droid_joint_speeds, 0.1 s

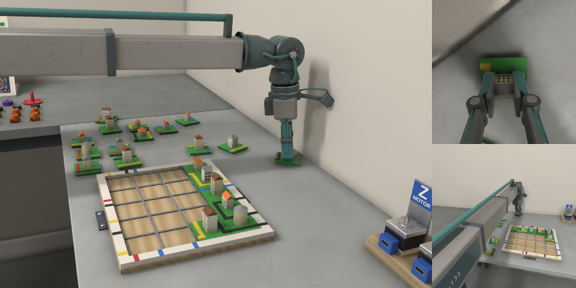R joints 4 88 236 236 -3 -82 28, 1002 -83 30, 10 -6 -99, -53 -85 0, 18. Torso joints 594. Base. Camera 522 -851 404, 34 86 -38, 93 -35 2

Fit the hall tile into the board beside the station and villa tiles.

[0.01, 0.18, -0.008, -0.007, 0.01, -0.17, -0.11, 1.00, 0.000, 0.000, 0.000, 0.00]
